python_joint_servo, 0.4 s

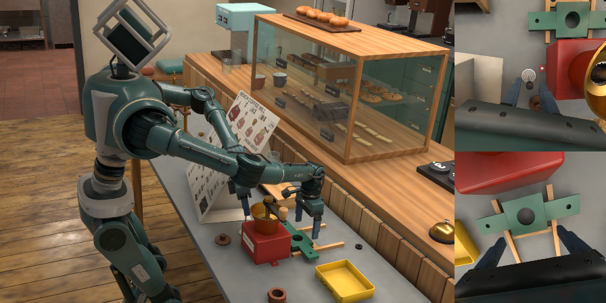R joints 71 36 -89 57 82 -74 -157, 569 -308 63, -1 -1 -100, 1 100 -1, 104. L joints 83 -22 -111 67 -101 68 -101, 391 -195 103, 20 -5 -98, -26 -97 0, 36. Torso joints 432. Base. Camera -217 -1519 982, 34 84 -42, 93 -36 3
right.servo_j([1.235, 0.628, -1.550, 0.995, 1.427, -1.287, -2.748])
right.gripper.move(0.104)
left.servo_j([1.456, -0.376, -1.944, 1.176, -1.760, 1.182, -1.755])
left.gripper.move(0.036)
torso.move(0.432)
base.move(0.000, 0.000, 0.000)

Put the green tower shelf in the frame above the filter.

left.gripper.move(0.019)
